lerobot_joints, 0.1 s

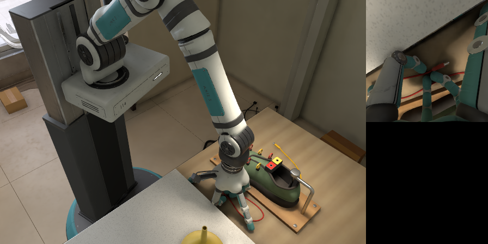R joints 7 38 110 0 31 -86, 551 -61 -1, 0 0 -100, 20 98 0, 15, tips 0 -16 132, 113 -36 129, 9 12 132, -9 12 132, -113 -36 129. Torso joints 736. Base. Camera 730 -590 825, -39 61 -69, 84 54 0
{"j1.pos": 7.2, "j2.pos": 38.3, "j3.pos": 110.4, "j4.pos": 0.2, "j5.pos": 31.1, "j6.pos": -85.8, "grip.pos": 9, "thumb_x.pos": 0.0, "thumb_y.pos": -15.7, "thumb_z.pos": 132.0, "index_x.pos": 113.0, "index_y.pos": -36.4, "index_z.pos": 129.1, "middle_x.pos": 8.8, "middle_y.pos": 12.1, "middle_z.pos": 132.0, "ring_x.pos": -9.0, "ring_y.pos": 12.5, "ring_z.pos": 132.0, "little_x.pos": -113.0, "little_y.pos": -36.4, "little_z.pos": 129.1, "t1.pos": 735.6, "forward.pos": 0.0, "left.pos": 0.0, "turn_left.pos": 0.0}

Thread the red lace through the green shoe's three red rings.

{"j1.pos": 7.1, "j2.pos": 38.5, "j3.pos": 110.4, "j4.pos": 0.1, "j5.pos": 31.0, "j6.pos": -85.6, "grip.pos": 4, "thumb_x.pos": 0.0, "thumb_y.pos": -12.3, "thumb_z.pos": 133.0, "index_x.pos": 113.0, "index_y.pos": -36.3, "index_z.pos": 129.3, "middle_x.pos": 6.3, "middle_y.pos": 9.6, "middle_z.pos": 133.0, "ring_x.pos": -5.9, "ring_y.pos": 8.8, "ring_z.pos": 133.1, "little_x.pos": -113.0, "little_y.pos": -36.3, "little_z.pos": 129.3, "t1.pos": 735.5, "forward.pos": -0.1, "left.pos": 0.0, "turn_left.pos": 0.0}
